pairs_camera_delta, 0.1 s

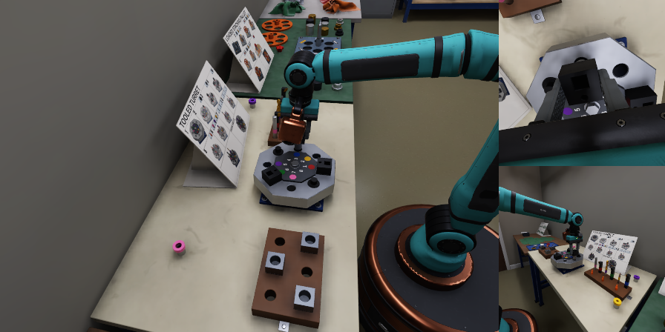R 161 -104 993, 7 72 69, 97 10 -21, 44. Camera 1573, -7 -72 -69

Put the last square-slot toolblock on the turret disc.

position x=+0 y=+4 z=+4 grip=-12
